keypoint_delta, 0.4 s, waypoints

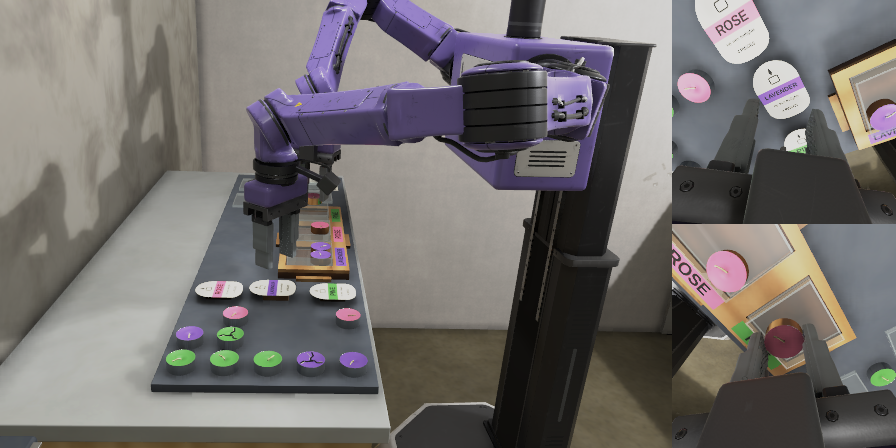R -30 370 1149, 0 100 1, -93 0 36, 35. L -78 371 830, 0 100 1, 58 -1 82, 46. Base. Camera 454, 2 36 93, 100 -4 0

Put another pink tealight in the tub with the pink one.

R511505400494500494507501501 L437499408499501500499501500 B500500500
